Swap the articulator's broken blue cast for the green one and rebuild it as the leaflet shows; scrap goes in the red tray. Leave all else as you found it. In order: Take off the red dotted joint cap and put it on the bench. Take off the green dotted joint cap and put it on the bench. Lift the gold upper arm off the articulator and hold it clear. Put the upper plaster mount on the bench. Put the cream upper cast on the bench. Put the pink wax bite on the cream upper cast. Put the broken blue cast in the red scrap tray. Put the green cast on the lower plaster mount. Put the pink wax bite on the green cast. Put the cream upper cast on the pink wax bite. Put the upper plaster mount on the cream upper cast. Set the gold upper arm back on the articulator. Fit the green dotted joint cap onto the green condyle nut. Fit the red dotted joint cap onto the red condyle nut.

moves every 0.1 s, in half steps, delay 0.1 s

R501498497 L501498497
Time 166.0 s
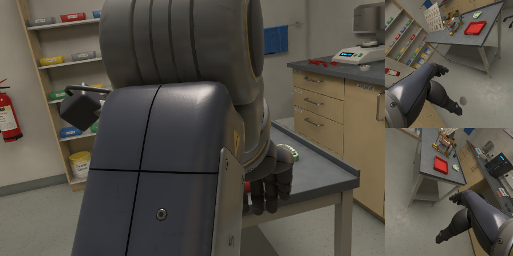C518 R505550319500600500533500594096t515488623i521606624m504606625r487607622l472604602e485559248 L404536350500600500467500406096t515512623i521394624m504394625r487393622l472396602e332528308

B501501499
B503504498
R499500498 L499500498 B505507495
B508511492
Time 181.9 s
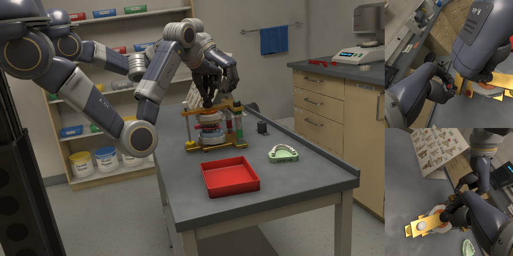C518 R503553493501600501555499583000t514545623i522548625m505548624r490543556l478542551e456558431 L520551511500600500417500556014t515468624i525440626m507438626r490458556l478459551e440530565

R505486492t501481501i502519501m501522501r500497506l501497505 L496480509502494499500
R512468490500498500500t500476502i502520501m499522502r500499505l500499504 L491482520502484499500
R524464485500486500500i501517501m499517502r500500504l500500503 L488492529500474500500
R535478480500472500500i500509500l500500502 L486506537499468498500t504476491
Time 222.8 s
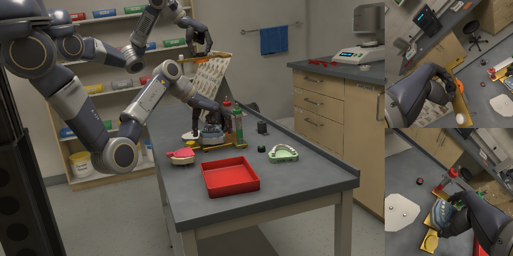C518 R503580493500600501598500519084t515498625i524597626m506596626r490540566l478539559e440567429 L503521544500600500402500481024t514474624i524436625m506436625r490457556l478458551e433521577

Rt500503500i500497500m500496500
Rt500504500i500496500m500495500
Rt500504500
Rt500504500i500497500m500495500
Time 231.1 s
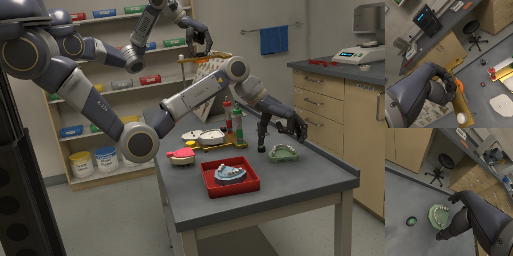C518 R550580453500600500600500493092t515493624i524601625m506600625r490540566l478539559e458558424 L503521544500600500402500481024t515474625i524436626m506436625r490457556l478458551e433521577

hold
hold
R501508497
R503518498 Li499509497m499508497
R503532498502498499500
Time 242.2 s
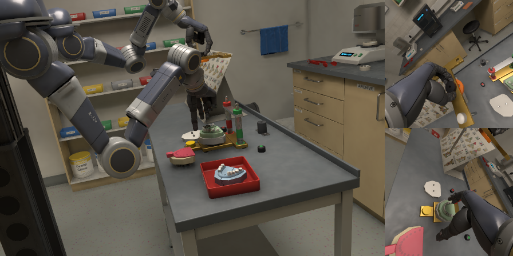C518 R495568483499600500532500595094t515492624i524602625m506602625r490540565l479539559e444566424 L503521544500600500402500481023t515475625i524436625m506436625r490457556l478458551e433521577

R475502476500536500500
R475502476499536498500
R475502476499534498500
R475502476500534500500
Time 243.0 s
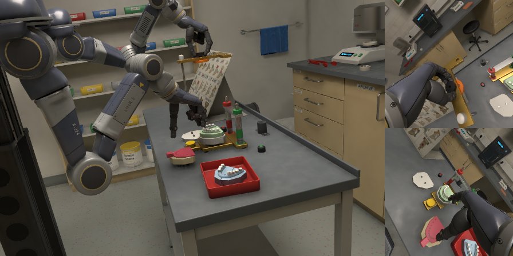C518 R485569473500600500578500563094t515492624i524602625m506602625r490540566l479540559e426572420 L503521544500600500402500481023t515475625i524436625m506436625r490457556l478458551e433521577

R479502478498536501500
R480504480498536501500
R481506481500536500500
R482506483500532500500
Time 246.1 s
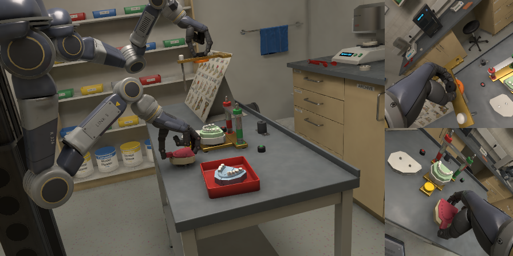C518 R478584465500600500597500524078t515500624i524593625m506592625r490540566l479540559e404573412 L503521544500600500402500481023t515475625i524436625m506436625r490457556l478458551e433521577

Rt500513501i500494501m500496500r500500497l500500497
R497498499t500513501i499494501m500495500
R497488499m500494500r500500497
R500474500i499493500r500500497l501501498
R510454512500502500500l501501498
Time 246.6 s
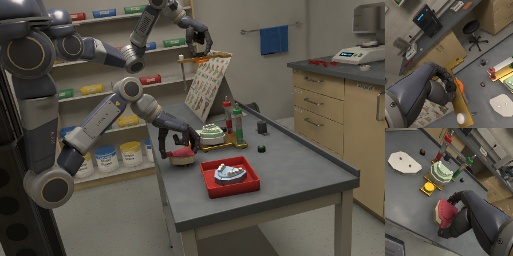C518 R478583465499600500597501524076t515502625i523592626m506592625r490540562l479540557e405573412 L503521544500600500402500481023t515475625i524436625m506436625r490457556l478458551e433521577

R523442528i500494500r500500497l501501498
R538448549l500500498
R552460567500502500500r500501497l500500498
R559468574500504500500
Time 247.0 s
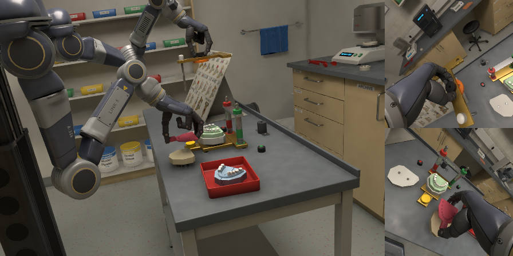C518 R483573471500600500597500523075t515501625i524592625m506592625r490540559l479541554e421573420 L503521544500600500402500481023t515475625i524436625m506436625r490457556l478458551e433521577

R559472574l500501498
R553484566502502499500
R543496553t501512501r499501499
R525508532502502499500
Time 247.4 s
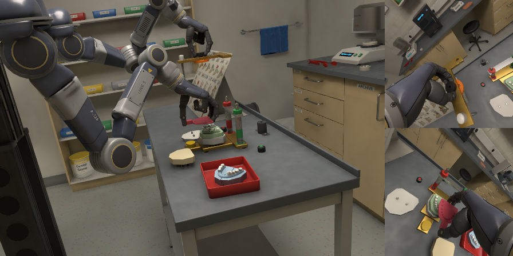C518 R496567488499600499598501520075t515501625i524592625m506592625r490541557l478541552e440567432 L503521544500600500402500481023t515475625i524436625m506436625r490457556l478458551e433521577

R508514509
R500512500t501512500r500502499
hold
hold
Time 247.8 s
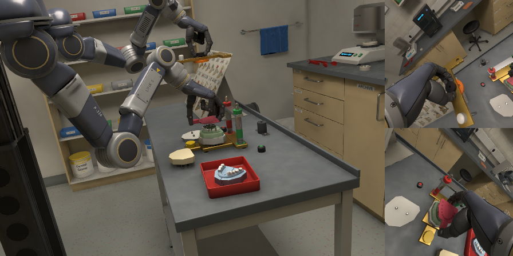C518 R500570492499600500598501520075t515501625i524592625m506592625r490542556l478542551e442566434 L503521544500600500402500481023t515475625i524436625m506436625r490457556l478458551e433521577

R498500497
hold
hold
hold
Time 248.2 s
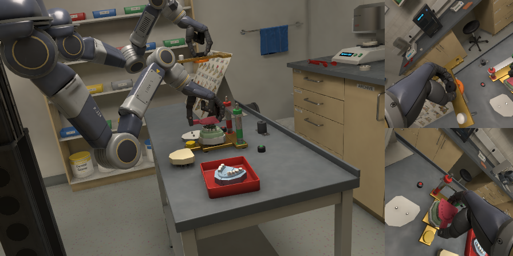C518 R500570492499600500598501520075t515501624i524592625m506592625r490543556l478542551e442566433 L503521544500600500402500481023t515475625i524436625m506436625r490457556l478458551e433521577

R501506497499500498500
R503514498
R502516496
R501514497499502498500
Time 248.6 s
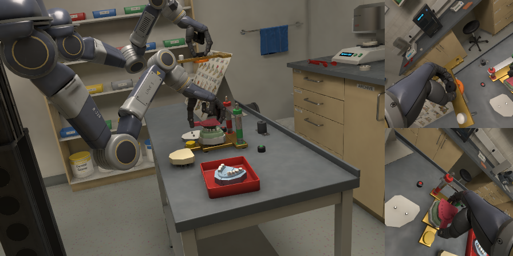C518 R500572492500600499598500520075t515501624i524592625m506592625r490543556l478542551e441566433 L503521544500600500402500481023t515475625i524436625m506436625r490457556l478458551e433521577

R501512497
R499508498500500500500
hold
hold
Rt500509501i500495501m500496500
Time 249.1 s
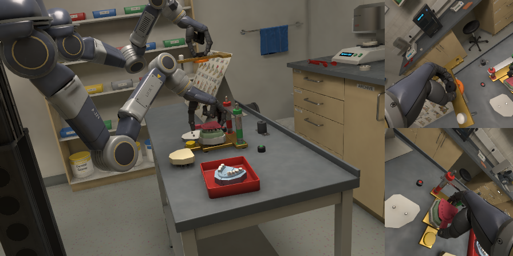C518 R501574492500600499598500519076t515501624i524592626m506592625r490543556l478542551e440567432 L503521544500600500402500481023t515475625i524436625m506436625r490457556l478458551e433521577

R498500497t500503500i500498500m500499500
R498498497t500499500i500501500m500501500
R498496497t500498500i500502500m500502500
R499486498t500497500i500503500m500503500
R495476496t500496500i500504500m500504500
R481470477t500495500i500505500m500505500r500498504l500499502e507498493
R466468458500498500500i500504500m500504500r500499503l500498505
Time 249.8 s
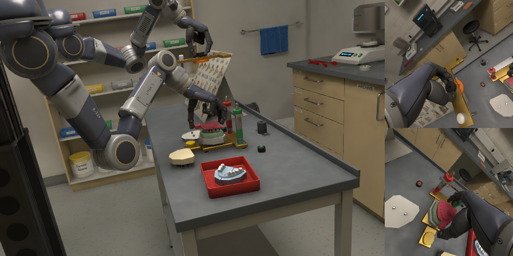C518 R501572492500600499598500519083t515497624i524596625m506596625r490543556l478542551e441566433 L503521544500600500402500481023t515475625i524436625m506436625r490457556l478458551e433521577

R450480437500496500500r500498507l500499504
R438494425501496502500r500500504
R434500421501496502500r500500504l501500502
R436506422r500500502
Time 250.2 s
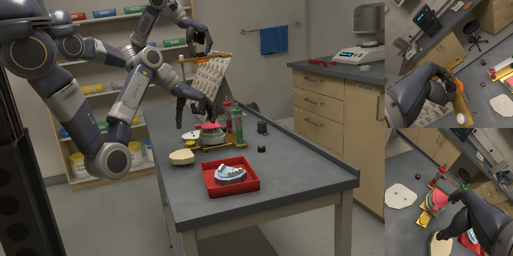C518 R491568480500600500598500521091t515494624i524600625m506600625r490541562l478540556e434570426 L503521544500600500402500481023t515475625i524436625m506436625r490457556l478458551e433521577

R448522436500498500500r500500502l500500502
R461538454500498500500r500500502l500500502
R477538472
R493528488r500499501
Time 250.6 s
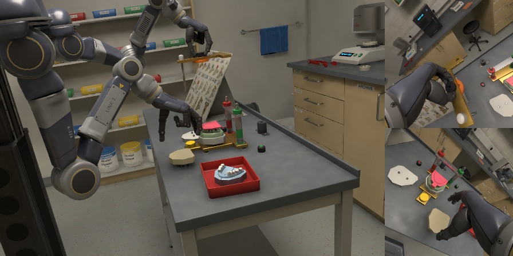C518 R479572466500600500597500523091t515493624i524600625m506600625r490541565l478540558e416574417 L503521544500600500402500481023t515475625i524436625m506436625r490457556l478458551e433521577

R498514497l501499501
R499506498
hold
hold
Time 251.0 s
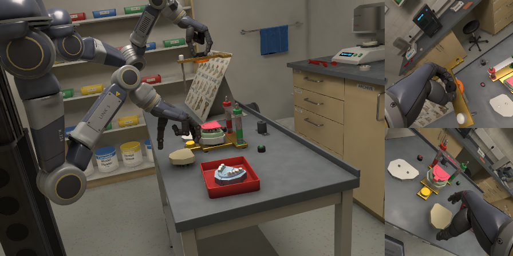C518 R478576465500600500597500523091t515493624i524600625m506600625r490540566l479539559e411574415 L503521544500600500402500481023t515475625i524436625m506436625r490457556l478458551e433521577

hold
R497508499t500504501i500499500m500499500
R497520499t500511502i499495501m500495500r500500498l500500499
R497534499t500504501i500498500m500498500r499500500l500501500
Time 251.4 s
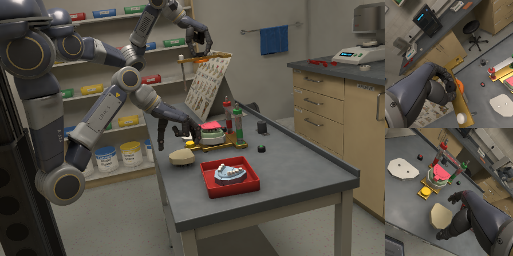C518 R478578465500600500597500523088t515495625i524599625m506599625r490540566l479539560e410574414 L503521544500600500402500481023t515475625i524436625m506436625r490457556l478458551e433521577

R499542498t500510501i500495501m500495500r500500498l500501498
R499536498t500498500i500501500m500499500r500500501l500500501
R497522499t500506500i500496500m500495500r500500499l500500499
R497510499t500493498i500502499m500503500r500500501l500500501
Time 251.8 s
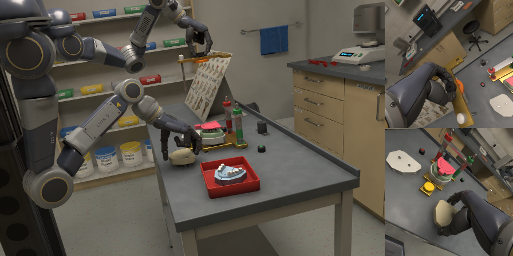C518 R478586465500600500597500523078t515502626i524596626m506595625r490540565l479539559e404573412 L503521544500600500402500481023t515475625i524436625m506436625r490457556l478458551e433521577

Rr500500501
R499500498
hold
Rt500504500i500496500m500496500
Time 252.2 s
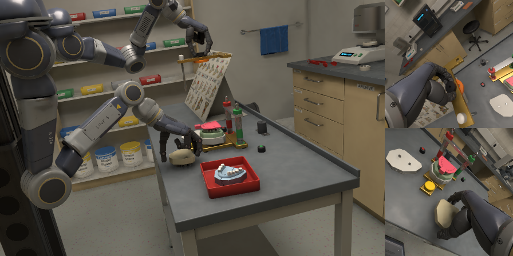C518 R478587465500600500597500523085t515497624i524597625m506597625r490540566l478539559e403573412 L503521544500600500402500481023t515475625i524436625m506436625r490457556l478458551e433521577

Rt500506500i500495500m500495500
Ri500495500m500495500
Rt500505500i500495500m500495500
Rt500505500i500495500m500495500
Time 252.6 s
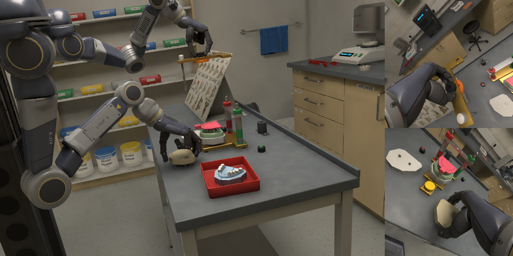C518 R478587465500600500597500523074t515502624i524592625m506592625r490540566l478540559e403573412 L503521544500600500402500481023t515475625i524436625m506436625r490457556l478458551e433521577

Rt500505500i500495500m500495500
Rt500501500i500499500m500499500
Rt500508500i500496500m500497499r500500499
Rt501517500i499492500m500493499r500500497l501500498
Rt501524499i499489500m500489499
R499496498i499489500r500500497l501500497
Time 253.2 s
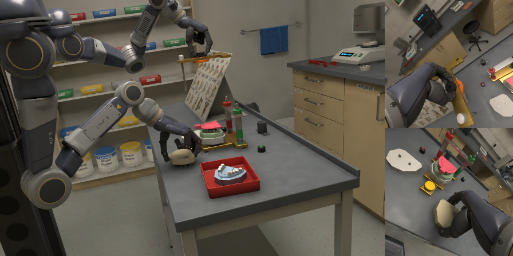C518 R478587465500600500597500523067t515506624i524588625m506589625r490540565l478540559e403573412 L503521544500600500402500481023t515475625i524436625m506436625r490457556l478458551e433521577

R499488498t501523498i499487500m500488499r500500497
R499474498l501500498
R499450503r500500497l500500498
R505428508l500500498
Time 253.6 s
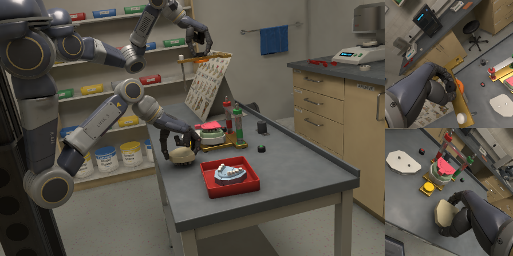C518 R479584465500600500597500523066t515507625i524588625m506588625r490540561l479540556e405573412 L503521544500600500402500481023t515475625i524436625m506436625r490457556l478458551e433521577

R518418522
R531418535r500501497l500501498
R544432550500502500500
R551448562500504500500
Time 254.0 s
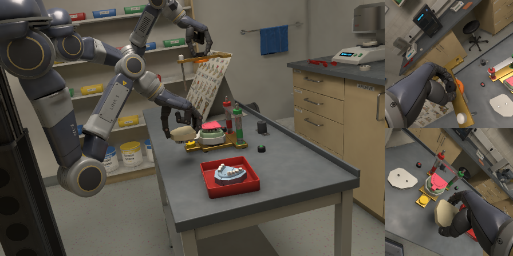C518 R483567470500600500597500523066t515507625i524588625m506588625r490540559l479540553e425573421 L503521544500600500402500481023t515475625i524436625m506436625r490457556l478458551e433521577

R557466568500504500500r500501499l500501498
R559480571500504500500
R554494563
R544506550502502499500r499502499
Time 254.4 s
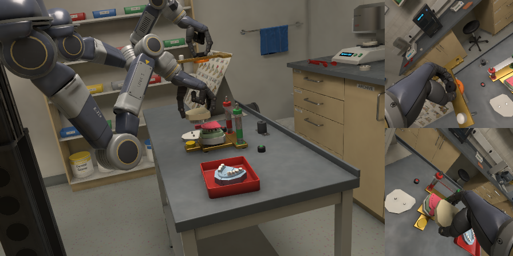C518 R496560485499600499598501520066t515507625i524588625m506588625r490541557l478541551e444565433 L503521544500600500402500481023t515475625i524436625m506436625r490457556l478458551e433521577

R525514529
R507516507
R499512498
hold
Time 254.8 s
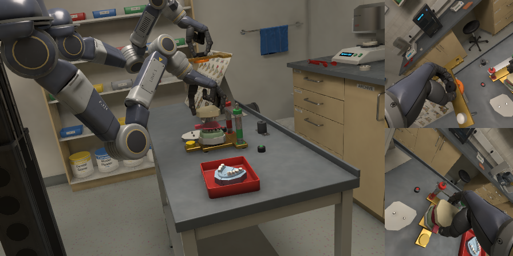C518 R502562493499600499598501519066t515507625i524588625m506588625r490543556l478542551e447562436 L503521544500600500402500481023t515475625i524436625m506436625r490457556l478458551e433521577

R498500497
hold
hold
hold
R498498497
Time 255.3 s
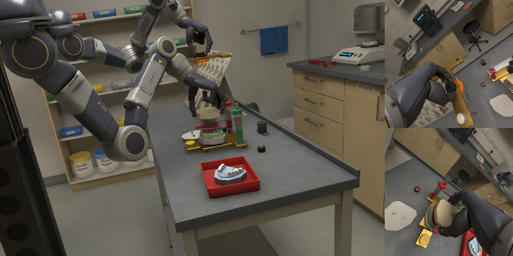C518 R502563493500600500598500519066t515507625i524588625m506588625r490543556l478542551e447562436 L503521544500600500402500481023t515475625i524436625m506436625r490457556l478458551e433521577

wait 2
R500506500500502500500
R503512501502504499500
R502514499
R501512497500502500500
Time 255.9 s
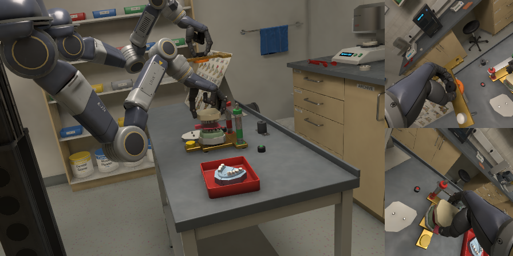C518 R503565493500600500598500518066t515507625i524588625m506588625r490543556l478542551e446563436 L503521544500600500402500481023t515475625i524436625m506436625r490457556l478458551e433521577

R501508497500502500500
R499506498
hold
hold
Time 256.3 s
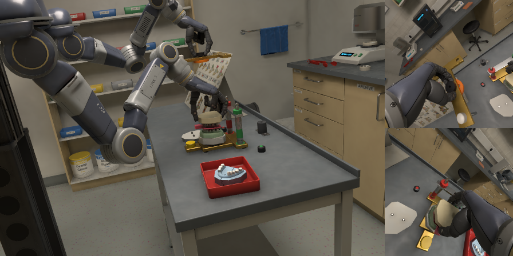C518 R503567493500600500599500517066t515507625i524588625m506588625r490543556l478542551e445564435 L503521544500600500402500481023t515475625i524436625m506436625r490457556l478458551e433521577

hold
Rt500512500i500494500m500494500
Rt501500500i500499500m500499500
R498496497t500499500i500502500m500501500
R498494497t500498500i500503500m500503500
R498484497t500497500i500504500m500504500
R494474502t500492500i500507500m500508500r500499502l500499501
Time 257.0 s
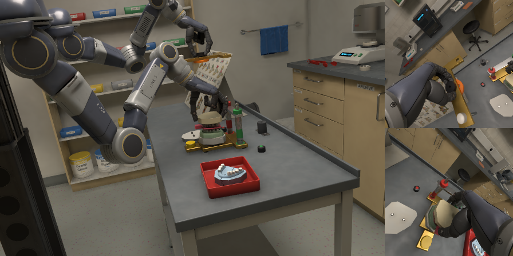C518 R503567493500600500599500517071t515504625i524590625m506591626r490543556l478542551e445563435 L503521544500600500402500481023t515475625i524436625m506436625r490457556l478458551e433521577

R481468522t500488500i500511500m500511500r501497503l501498505
R467466545i500509500r500498506l500499504
R454482565500498500500r500499504l501498504
R444504576l501499504
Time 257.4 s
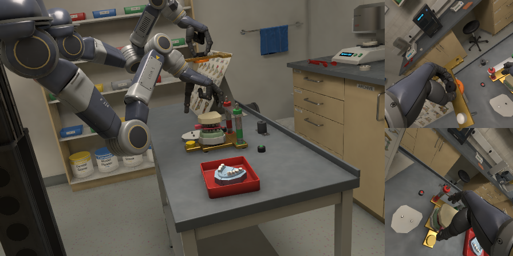C518 R498560500500600501599500517095t515492624i524602625m506602626r490540561l478540555e448560440 L503521544500600500402500481023t515475625i524436625m506436625r490457556l478458551e433521577

R446532572500498500500r500500502l501500504
R455556559500498500500r500500502
R470574538500498500500r500500502l500500502
R483576518r500500502
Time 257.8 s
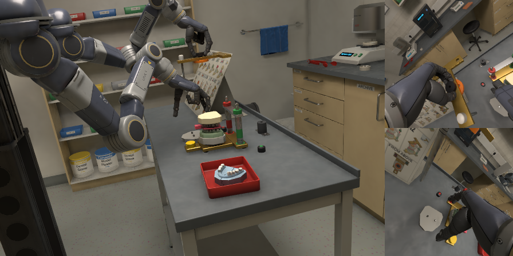C518 R488569516500600500598500518096t515491624i524602625m506602626r490540563l479539559e445559446 L503521544500600500402500481023t515475625i524436625m506436625r490457556l478458551e433521577

R492556505r500500502
R496532500r500500502
R497514499
R499504498
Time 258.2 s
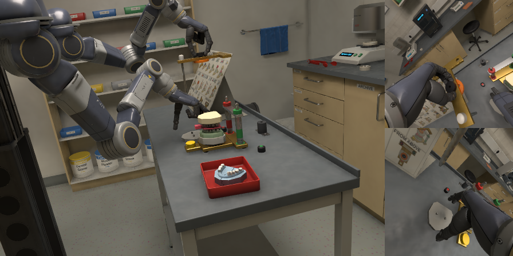C518 R487580517500600500598500519096t515491624i524602625m506602626r490540566l478539560e441563444 L503521544500600500402500481023t515475625i524436625m506436625r490457556l478458551e433521577

hold
hold
hold
R498508497
R498520497
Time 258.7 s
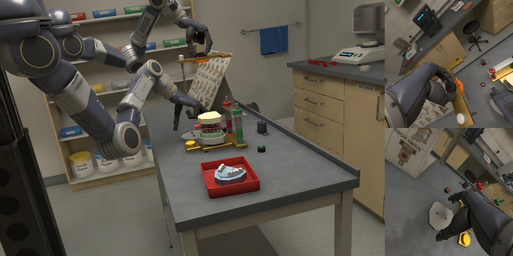C518 R487581517500600500598500519096t515491624i524602625m506602626r490540566l478539560e441563443 L503521544500600500402500481023t515475625i524436625m506436625r490457556l478458551e433521577

R500532496
R501540497
R499534498
R498522497
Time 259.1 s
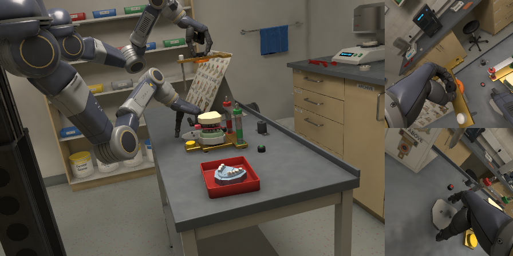C518 R487588517500600500598500519096t515491624i524602625m506602626r490540566l478539560e439564441 L503521544500600500402500481023t515475625i524436625m506436625r490457556l478458551e433521577

R498510497
hold
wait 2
Rt500506500i500496500m500496500
hold
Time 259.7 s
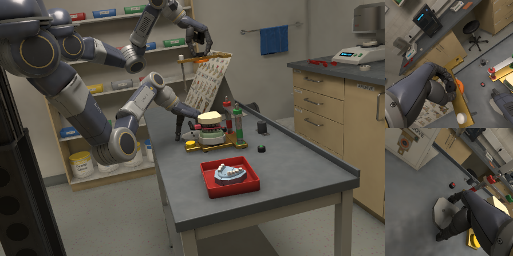C518 R487591517500600500598500519095t515492624i524602626m506602626r490540566l478539560e438565440 L503521544500600500402500481023t515475625i524436625m506436625r490457556l478458551e433521577

Rt500505500i500496500m500496500
Rt500505500i500496500m500496500
Rt499506500i500496500m500496500
Ri500496500m500495500
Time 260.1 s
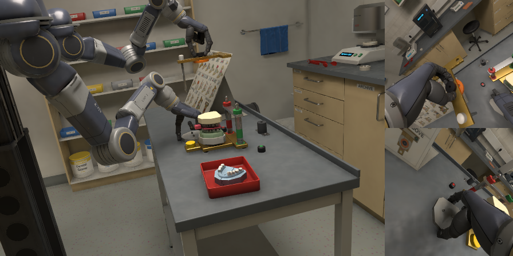C518 R487591517500600500598500519081t515499624i524595626m506596626r490540566l478539560e438565440 L503521544500600500402500481023t515475625i524436625m506436625r490457556l478458551e433521577

Rt499500500i500501500m500495500
Rt501505501i500499500m500498500
Rt501514501i500495501m500496500r500500497l501501498
Rt501522500i499491501m500493500l501500497
R497492499t501521500i499491501m500491500r500500497l501500497
R499478498i499490501r500500497l501500497
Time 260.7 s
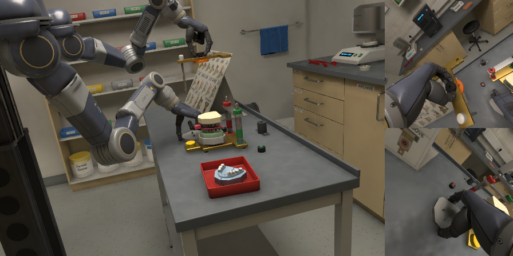C518 R487591517500600500598500519077t515502625i524595626m506595626r490540564l479539558e438565440 L503521544500600500402500481023t515475625i524436625m506436625r490457556l478458551e433521577

R498454497m500490500r500500497
R500428496r500500497l500500498
R504408491r500500497l500500498
R506396484e538470526
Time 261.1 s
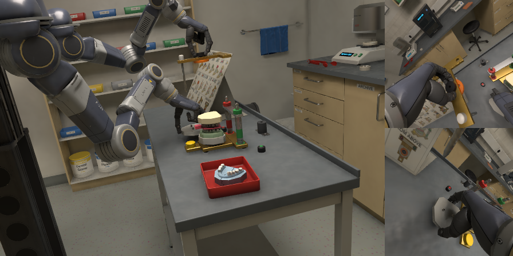C518 R487581517500600500598500519077t515503625i523595626m506595626r490540560l479539555e440563443 L503521544500600500402500481023t515475625i524436625m506436625r490457556l478458551e433521577

R513396473r500501497l500501498
R522400460
R533420444
R544450424t500519500i500490501r500501499l500501499
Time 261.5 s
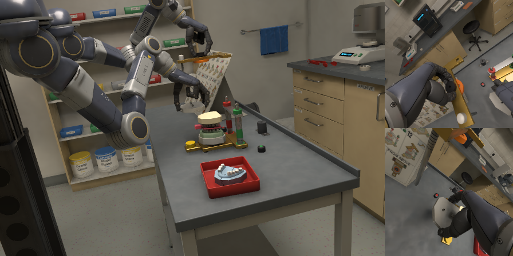C518 R490559512500600500598500519077t515503625i523595626m506595626r490541557l479540552e448557447 L503521544500600500402500481023t515475625i524436625m506436625r490457556l478458551e433521577

R547484418
R544512424
R532526446r499501499l500501499
R513528473
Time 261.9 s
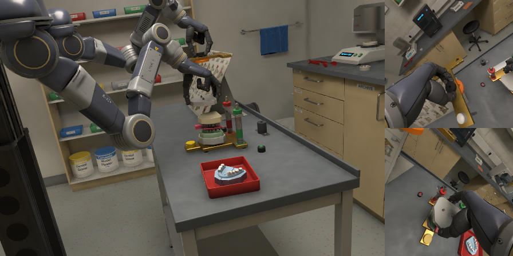C518 R500554496500600500598500519077t515503625i524595626m506595626r490542556l478541552e451558441 L503521544500600500402500481023t515475625i524436625m506436625r490457556l478458551e433521577

R500518493
R497508499
hold
R498500497
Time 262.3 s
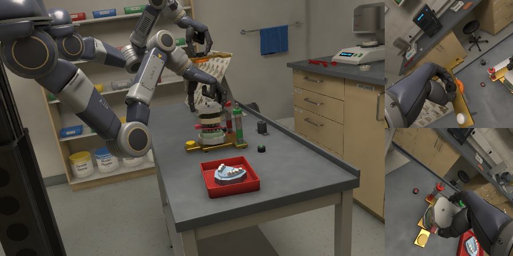C518 R502559492500600500598500519077t515503625i524595626m506595626r490542556l478542551e449561437 L503521544500600500402500481023t515475625i524436625m506436625r490457556l478458551e433521577

hold
hold
hold
R499498498500498500500
hold
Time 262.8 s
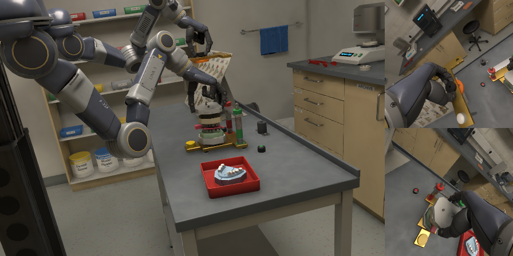C518 R502559492500600500598500519077t515503625i524595626m506595626r490542556l478542551e449561437 L503521544500600500402500481023t515475625i524436625m506436625r490457556l478458551e433521577

hold
hold
R499502498498500501500
R501504502495498503500
R502506503493498507500
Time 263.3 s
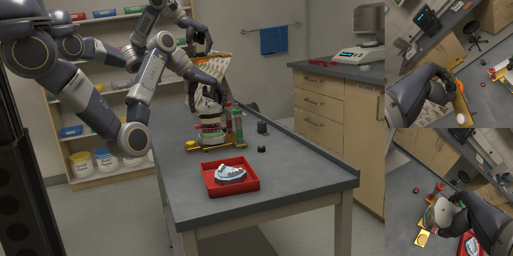C518 R503559492499600499598501519077t515503625i524595626m506595626r490542556l478542551e449561437 L503521544500600500402500481023t515475625i524436625m506436625r490457556l478458551e433521577

R505508504491498508500
R504508502
R499508498498498501500
R495506496
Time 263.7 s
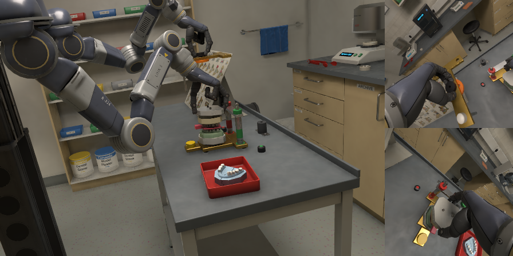C518 R504562493495600494598507521077t515503625i524595626m506595626r490542556l478542551e451559439 L503521544500600500402500481023t515475625i524436625m506436625r490457556l478458551e433521577

R494504494
R495502492
R495500492
R496500493503500498500
